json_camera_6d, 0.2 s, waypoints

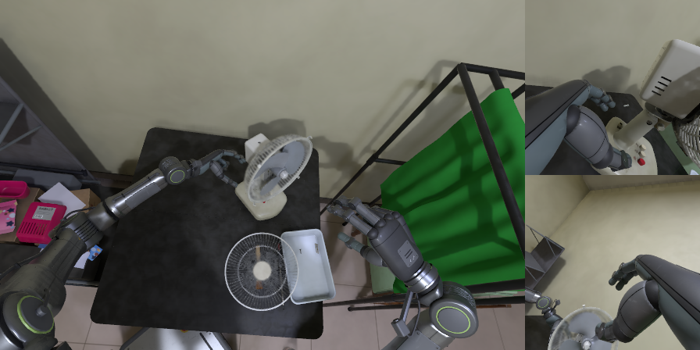R 171 104 609, -59 -27 76, -31 -79 -52, 75, tips 18 9 148, 28 102 149, 8 102 149, -12 47 79, -26 46 71. L -95 -12 1067, 78 47 42, -21 82 -53, 94, tips 18 -1 148, 28 -112 150, 7 -115 149, -12 -48 79, -25 -46 71. Camera 1097, 12 -45 -88
{"right": {"position": [0.171, 0.104, 0.609], "rotation": [-0.747, 0.544, -0.381, -0.312, -0.794, -0.521], "gripper": 0.075, "thumb": [0.018, 0.009, 0.148], "index": [0.028, 0.102, 0.149], "middle": [0.008, 0.102, 0.149], "ring": [-0.012, 0.047, 0.079], "little": [-0.026, 0.046, 0.071]}, "left": {"position": [-0.095, -0.012, 1.067], "rotation": [0.591, -0.322, -0.740, -0.211, 0.823, -0.527], "gripper": 0.094, "thumb": [0.018, -0.001, 0.148], "index": [0.028, -0.112, 0.150], "middle": [0.007, -0.115, 0.149], "ring": [-0.012, -0.048, 0.079], "little": [-0.025, -0.046, 0.071]}}

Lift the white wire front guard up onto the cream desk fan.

{"right": {"position": [0.171, 0.105, 0.609], "rotation": [-0.747, 0.544, -0.382, -0.312, -0.794, -0.521], "gripper": 0.075, "thumb": [0.018, 0.009, 0.147], "index": [0.028, 0.102, 0.149], "middle": [0.007, 0.102, 0.149], "ring": [-0.012, 0.048, 0.078], "little": [-0.025, 0.046, 0.070]}, "left": {"position": [-0.104, 0.008, 1.051], "rotation": [0.631, -0.421, -0.651, -0.177, 0.739, -0.650], "gripper": 0.076, "thumb": [0.018, -0.012, 0.148], "index": [0.028, -0.102, 0.150], "middle": [0.007, -0.104, 0.149], "ring": [-0.012, -0.048, 0.079], "little": [-0.025, -0.046, 0.071]}}
